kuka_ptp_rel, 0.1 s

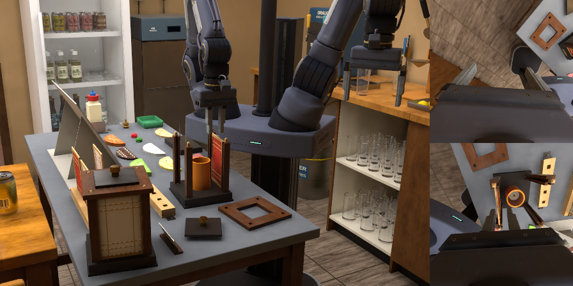R joints -52 34 -16 116 -10 44 -5, 327 -2 200, 0 -1 -100, 78 -63 0, 24. L joints 3 -4 -22 102 -20 74 -20, 320 422 338, 0 0 -100, 0 -100 0, 110. Torso joints 582. Base. Camera 1488 630 584, -84 -46 -31, -48 88 1

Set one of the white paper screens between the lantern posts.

R: PTP_REL {A1 2.94, A2 -0.56, A3 -0.48, A4 -1.63, A5 -0.47, A6 2.31, A7 -3.34}
